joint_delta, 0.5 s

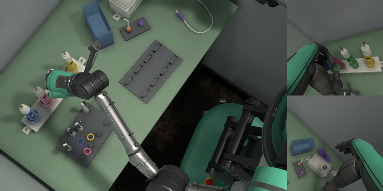R joints 66 27 -21 96 34 -109 22, 575 -223 354, 0 0 -100, 100 0 0, 96, tips 15 -12 123, 21 106 124, 4 106 125, -13 107 122, -28 104 102. L joints 61 17 -37 74 21 -81 44, 674 134 191, 5 -11 -99, -97 -23 -3, 9, tips 17 -29 106, 18 -63 108, 6 -43 68, -10 -41 61, -21 -40 55. Torso joints 284. Base. Camera 344 348 1309, 9 -24 -97, -91 -42 2

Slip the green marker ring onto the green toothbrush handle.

L640411516198609642250498t500499500i500503499m500500500r500500500l500500500 B500500500
